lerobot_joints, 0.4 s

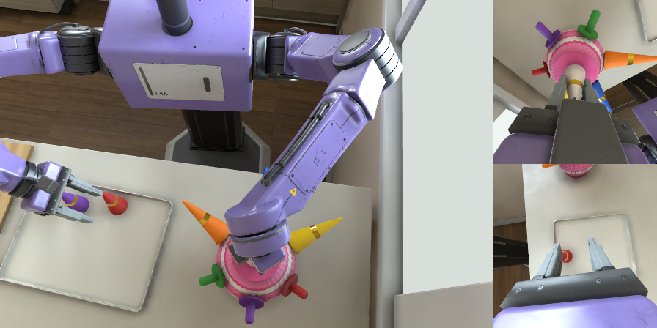R joints 128 70 69 118 107 79 -63, 441 -161 161, 10 59 -80, 99 -10 5, 50. L joints 145 29 46 82 -9 -109 15, 528 195 217, 1 1 -100, -81 -58 -1, 33. Torso joints 667. Base. Camera 642 190 927, -38 -3 -93, -5 100 -1
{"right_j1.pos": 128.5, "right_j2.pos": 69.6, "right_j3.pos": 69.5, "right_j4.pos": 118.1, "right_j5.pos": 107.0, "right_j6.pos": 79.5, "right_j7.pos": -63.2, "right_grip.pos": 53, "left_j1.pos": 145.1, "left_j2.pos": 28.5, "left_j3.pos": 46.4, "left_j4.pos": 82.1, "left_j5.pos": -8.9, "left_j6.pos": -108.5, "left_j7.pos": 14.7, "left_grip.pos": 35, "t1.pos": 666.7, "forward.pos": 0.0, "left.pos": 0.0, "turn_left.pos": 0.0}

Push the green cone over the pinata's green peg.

{"right_j1.pos": 142.2, "right_j2.pos": 76.3, "right_j3.pos": 63.1, "right_j4.pos": 118.7, "right_j5.pos": 84.0, "right_j6.pos": 114.2, "right_j7.pos": -78.9, "right_grip.pos": 48, "left_j1.pos": 141.7, "left_j2.pos": 31.4, "left_j3.pos": 52.6, "left_j4.pos": 82.3, "left_j5.pos": -11.7, "left_j6.pos": -112.3, "left_j7.pos": -0.3, "left_grip.pos": 25, "t1.pos": 667.2, "forward.pos": 0.0, "left.pos": 0.0, "turn_left.pos": 0.0}
